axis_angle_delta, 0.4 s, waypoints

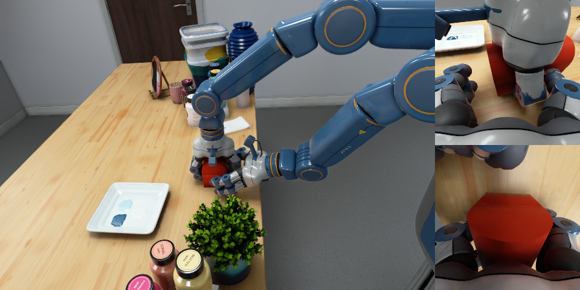R 619 -279 28, 1 0 -100, 100 1 1, 57, tips 0 -41 114, 16 39 117, -15 39 117. L 585 -258 47, 92 -26 -31, -25 -97 6, 103, tips 0 65 115, 15 -61 117, -15 -61 117. Camera 527 339 543, 11 -82 -57, -99 -8 -8

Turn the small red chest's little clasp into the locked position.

right position: -0.2 -0.1 -1.6; rotation: 0.06 0.85 -0.52 0.7; gripper: 4.3; thumb: 0.0 2.3 -0.7; index: 0.0 -2.0 -0.5; middle: 0.0 -2.0 -0.5
left position: 0.5 1.2 0.1; rotation: -0.92 0.24 0.32 1.9; gripper: 9.0; thumb: 0.0 -0.6 0.1; index: 0.0 0.0 0.0; middle: 0.0 0.0 0.0
